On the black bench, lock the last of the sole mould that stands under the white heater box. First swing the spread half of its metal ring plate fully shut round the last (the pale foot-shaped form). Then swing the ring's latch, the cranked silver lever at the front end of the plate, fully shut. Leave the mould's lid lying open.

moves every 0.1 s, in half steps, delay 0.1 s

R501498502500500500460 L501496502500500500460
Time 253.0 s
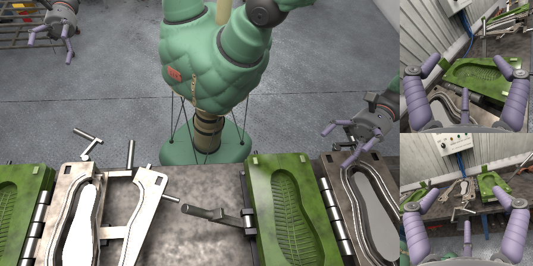C558 R399620394509507401405470489102e414534479 L588634321421507439438499579102e612546365

R500502496504500499460 L486498503501502497460
R502508484510502498460 L464500506503504492460
R504518466516504496500 L432504508505508485500
R504528451524506495460 L402508509509512479460
R506536439527508493460 L381512509512514476460
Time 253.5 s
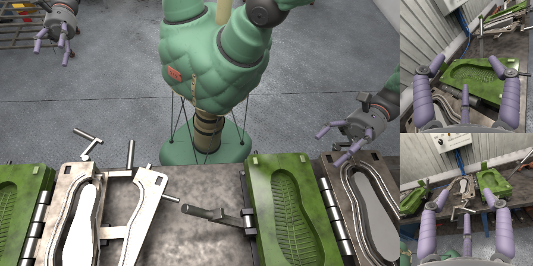C558 R399622390508514401405472488062e414533476 L580635321420513441441501581070e608542364

R505542433531508492460 L365514507513516473460
R507546431531510492460 L358514505512516471460
R506548429531510492460 L354516502512516471460
R507550431531510492462 L355520498512516471460
R507552432531508492500 L354522496512516471478
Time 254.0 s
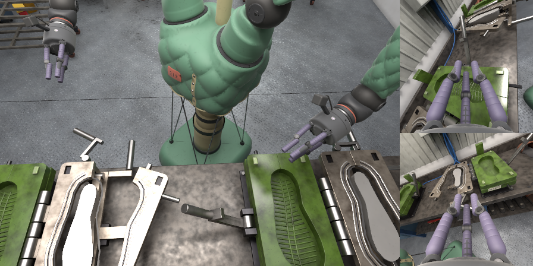C558 R400632376504533406403480489019e415532466 L553638321419533451450504586002e594532361

R508556434533508491500 L355526494512516471500
R507558437534508493500 L356528491512516471500
R506562439534508493500 L359532488513516473500
R505564442532508494500 L360536485511516474500
R504566447531508492500 L362544484511516474500
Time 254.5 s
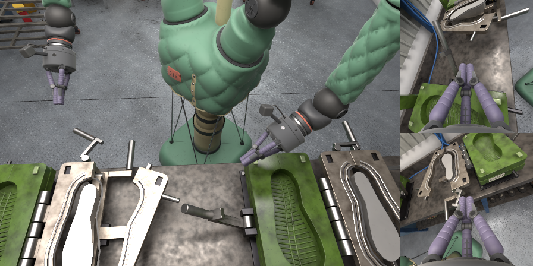C558 R401644363501553415401487490002e415534454 L525645318422551464460504592002e580528356

R503568449531510492500 L364550484510516472500
R502570452531510492500 L370560481512514471500
R503572454532510494500 L374568482512514471500
R503572458532508494500 L385576482512514471500
R502568462532508494500 L396580483512516471500
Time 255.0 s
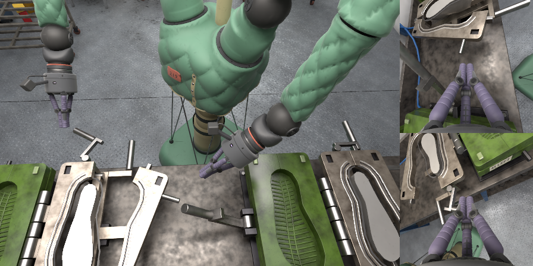C558 R402658353500570428400494494002e414540441 L500657314430567476471503596002e564533346

R503560471529508493500 L415578487511514474500
R501552476527508493500 L435570489509514475500
R502540484524506495500 L454558493507510480500
R500528489518506497500 L471542497507508484500
R500516496512504497500 L482528499504506490500
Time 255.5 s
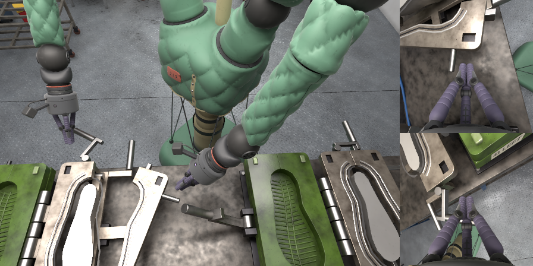C558 R402669348500582442400499498002e412545430 L487671312440579487479500598002e551541336

hold
R503502501
hold
hold
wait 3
R501494504 L501494504
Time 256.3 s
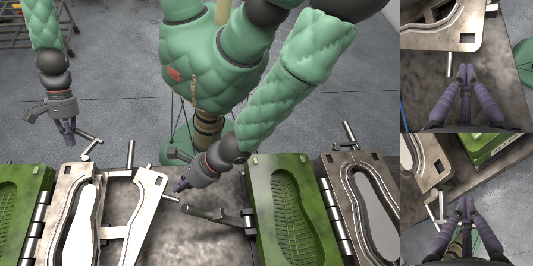C558 R402670347500583444400500499002e412545428 L486673312442581489481500598002e550542335

hold
hold
R503496503 L500496504
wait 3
L489496504
L475496508
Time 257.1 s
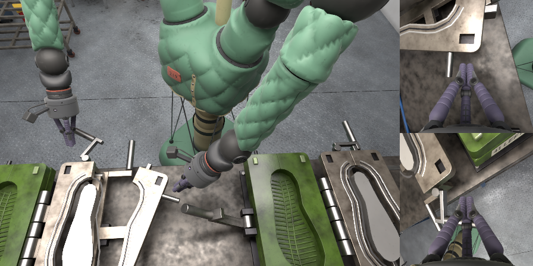C558 R402669348500583444400500499002e412545428 L486672312442580489481500598002e550542335

L459496516
L447496523
L432498536
L420496543
L409496547e435510522
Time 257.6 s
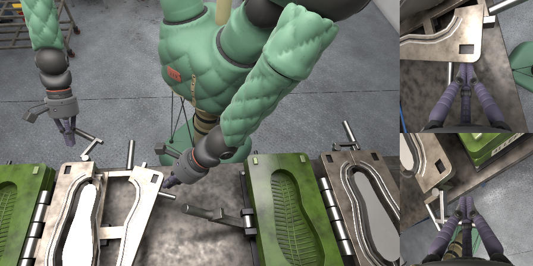C558 R402669348500583444400500499002e412545428 L476672316442581489481500598002e543543338

L405496549e434510524
L413496541e440510522
L425498534e447512517
L441498526
L454498519
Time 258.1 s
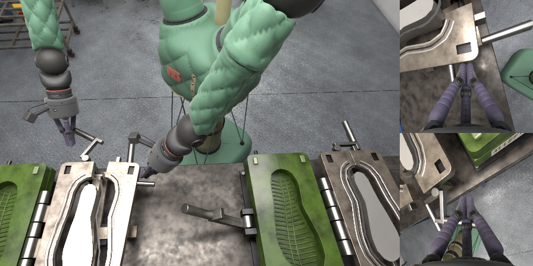C558 R402669348500583444400500499002e412545428 L459672323442581489481500598002e532545342

L465496514
L474496510
L480496508
L483496507
L487498505
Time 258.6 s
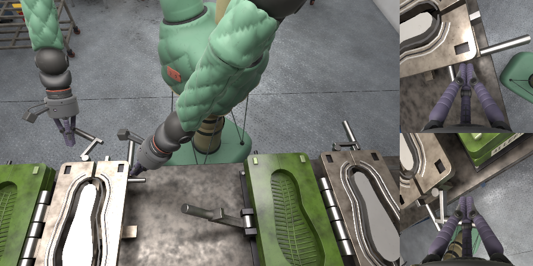C558 R402669348500583444400500499002e412545428 L454672325442581489481500598002e528546343

L489498504
L488498503
L490496502
hold
hold
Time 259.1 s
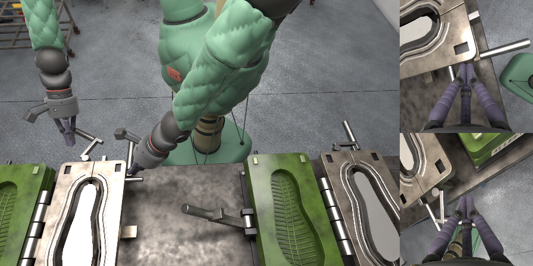C558 R402669348500583444400500499002e412545428 L452672325442581489481500598002e527546344

hold
R504502511
R511508522
R523510532
R536512537
R554510537
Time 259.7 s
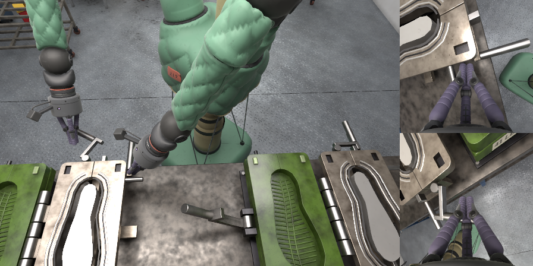C558 R405671351500583444400500499002e414546431 L452672325442581489481500598002e527546344

R569510533
R586514526
R591516517
R585518509
R574516501
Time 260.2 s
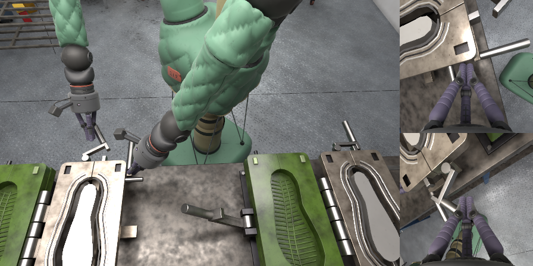C558 R419672354500583444400499500002e426548435 L452672325442581489481500598002e527546344

R558512498
R545506495
R536504494
R528502495
R531502496
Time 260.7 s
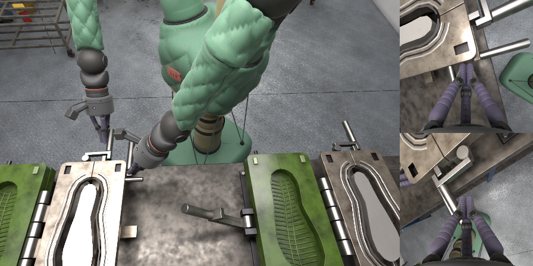C558 R426674353500583444400499499002e433551437 L452672325443581489480500598002e527546344

R532502498
R530502499 L493496503
hold
hold
hold
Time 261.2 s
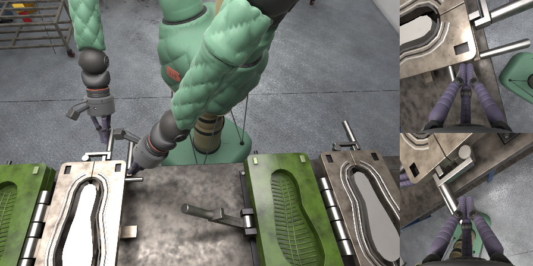C558 R427674353499583444400499499002e435552437 L452672325443581488480500598002e527546344

hold
R512498504 L510492503
R496492510 L527486504
R481474523 L548468507
R471452535502500499523 L561450508500500500523
R469424545 L562424510
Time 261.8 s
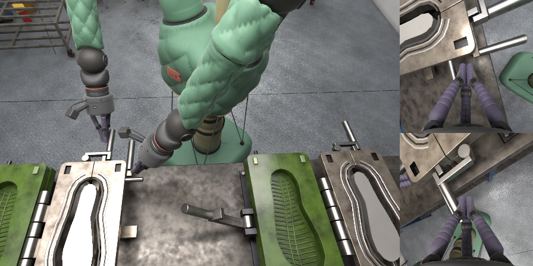C558 R425671355500583444400500499002e432548438 L458669326442580489481500598002e532542345

R477406550500500500540 L560408510500500500540
R486396555500500500540 L561398512500500500540
R493390557500500500540 L562394514500500500540
R496394553500500500540 L560398515500500500540
R496402549500500500535 L555406513500500500540
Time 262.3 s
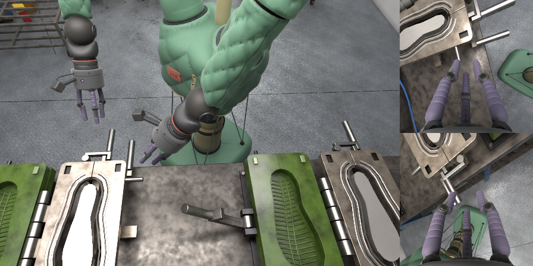C558 R421652365500583444400499499065e430529448 L469650328441580488481500598049e544525352

R497420542 L545422510500500500531
R498438533 L535440507
R500460522 L524462506
hold
hold
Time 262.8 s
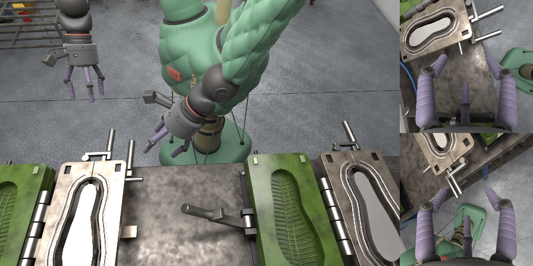C558 R421641371500583444400499499080e430518454 L476640329441580488481500598080e551516357

R501496502
hold
hold
hold
hold
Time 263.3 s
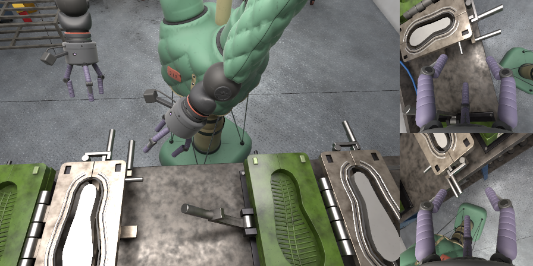C558 R421641371500583444400500499080e430518454 L476639329442580488481500598080e551515357

hold
hold
hold
hold
hold
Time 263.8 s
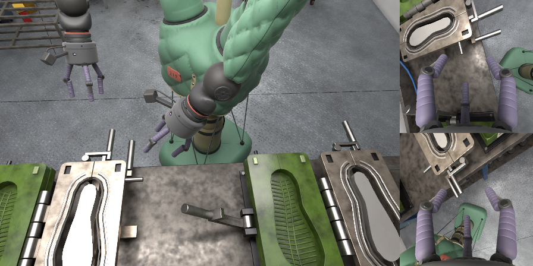C558 R421641371500583444400500499080e430518454 L476639329442580488481500598080e551515357

done
